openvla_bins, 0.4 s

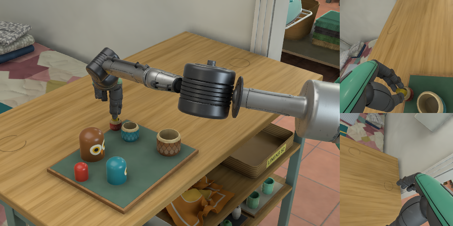R 303 -340 1353, -2 86 51, -44 -47 77, 96, tips 15 -12 123, 21 106 124, 4 106 125, -13 107 122, -28 104 102. L -147 -3 1332, -3 84 54, 3 54 -84, 6, tips 15 -36 124, 24 -57 125, 6 -59 125, -10 -42 56, -22 -42 51. Camera 753, 3 -86 -52

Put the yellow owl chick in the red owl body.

128 128 128 128 128 128 255 128 128 128 128 128 128 128 128 128 128 128 128 128 128 128 128 130 130 129 128 129 29 128 138 131 129 122 129 128 122 130 128 129 128 128 128 128
